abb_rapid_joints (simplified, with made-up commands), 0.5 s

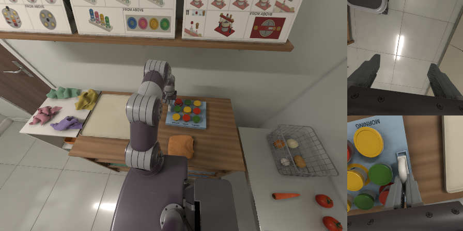R joints 96 39 36 69 0 36 -2, 14 -640 110, 0 -1 -100, 100 -7 0, 11. L joints 43 16 33 100 0 31 -43, 322 431 192, 0 0 -100, 0 100 0, 94. Torso joints 805. Base. Head -86 57. Camera -55 -71 838, 4 -54 -84, -100 -7 0
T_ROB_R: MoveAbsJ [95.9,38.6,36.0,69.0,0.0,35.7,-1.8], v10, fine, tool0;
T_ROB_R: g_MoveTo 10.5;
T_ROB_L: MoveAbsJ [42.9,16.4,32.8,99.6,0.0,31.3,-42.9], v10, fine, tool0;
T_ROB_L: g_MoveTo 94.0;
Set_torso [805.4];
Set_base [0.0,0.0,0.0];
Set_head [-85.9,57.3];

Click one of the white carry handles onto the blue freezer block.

T_ROB_R: MoveAbsJ [95.2,39.1,36.1,68.8,-1.8,35.8,0.4], v10, fine, tool0;
T_ROB_R: g_MoveTo 0.0;
Set_head [-85.8,57.3];
